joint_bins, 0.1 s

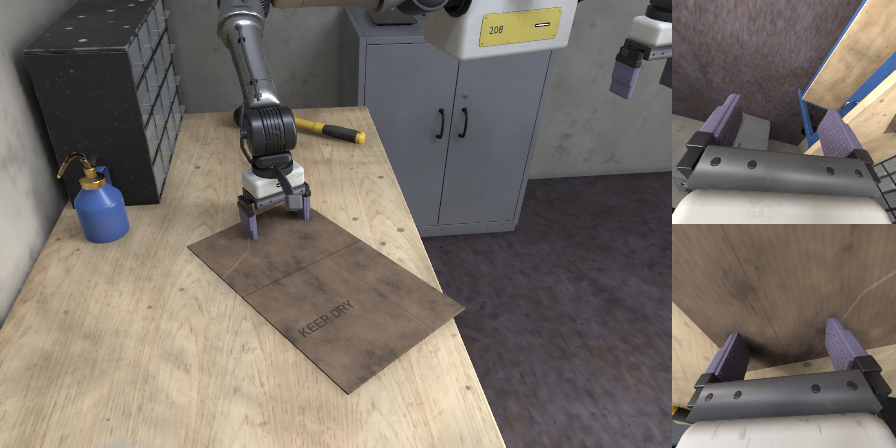R joints 20 97 -49 94 95 -61 -16, 338 -647 16, 0 0 -100, 25 -97 0, 94. L joints 99 7 -84 85 98 -97 79, 504 -60 252, 0 0 -100, 0 -100 0, 94. Torso joints 361. Base. Camera 1137 -829 573, -77 29 -57, 34 94 0

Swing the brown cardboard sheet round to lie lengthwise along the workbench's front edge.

129 125 132 131 123 123 143 255 128 128 128 128 128 128 128 255 128 128 128 128
